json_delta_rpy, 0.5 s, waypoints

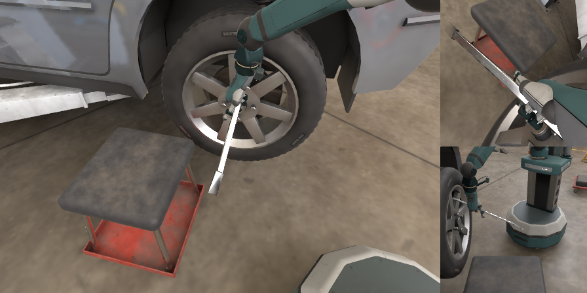R 668 -63 590, -41 -37 -84, 69 47 -54, 0, tips 60 101 74, 23 45 58, 6 43 53. Camera 304 429 1038, 50 -51 -70, -69 -72 2

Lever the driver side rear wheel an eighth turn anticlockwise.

{"arm": {"position": {"x": -28.0, "y": 19.6, "z": -20.4}, "rotation": {"roll": 1.1, "pitch": 0.2, "yaw": -7.5}, "thumb": {"thumb_x": 3.9, "thumb_y": -5.4, "thumb_z": 5.4}, "index": {"index_x": 0.3, "index_y": 1.1, "index_z": -2.9}, "middle": {"middle_x": -0.5, "middle_y": 3.2, "middle_z": -0.6}}}
